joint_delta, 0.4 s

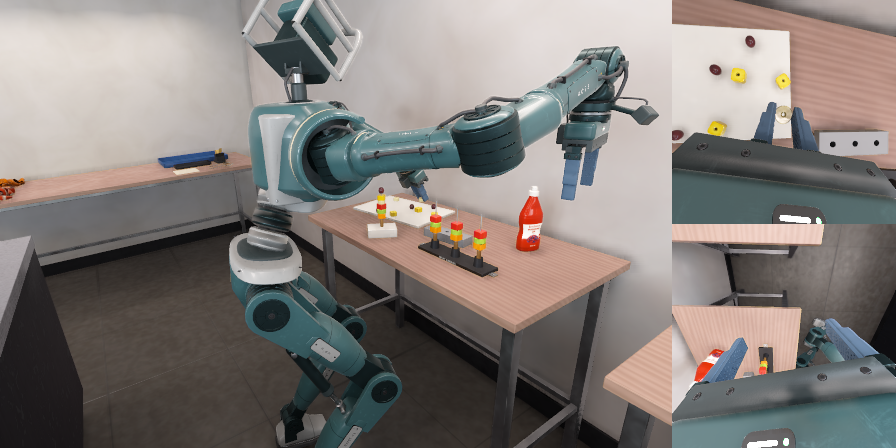R joints 109 64 -91 85 97 -107 82, 468 -409 306, 0 0 -100, -87 -50 0, 110. L joints 100 55 -120 115 -127 61 84, 503 268 104, 49 10 -87, 19 -98 0, 22. Torso joints 304. Base. Camera -161 -979 518, 24 91 -34, 96 -28 -6

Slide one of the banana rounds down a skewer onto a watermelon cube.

R498501499502499503500500 L514361555524549606621499 T502 B500500500
